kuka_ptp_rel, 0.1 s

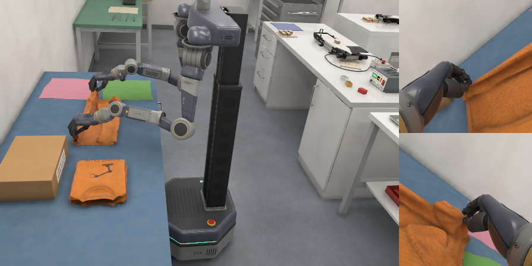R joints -2 1 0 103 -3 -41 3, 545 -190 883, 43 -1 -90, 90 -1 43, 0, tips 12 49 120, 23 56 126, 3 58 126, -13 50 122, -28 51 109. L joints 56 26 -81 87 -5 -34 35, 595 164 842, 43 -4 -90, -90 9 -43, 0, tips 15 -52 120, 26 -55 125, 4 -56 125, -12 -51 122, -28 -53 109. Torso joints 610. Base. Camera 319 1609 1727, -17 -84 -52, -99 15 7

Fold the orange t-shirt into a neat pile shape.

R: PTP_REL {A1 0.00, A2 -2.37, A3 -0.06, A4 -0.12, A5 -0.37, A6 3.16, A7 0.40}
L: PTP_REL {A1 2.55, A2 -2.02, A3 -1.27, A4 0.14, A5 -1.46, A6 2.00, A7 -0.74}
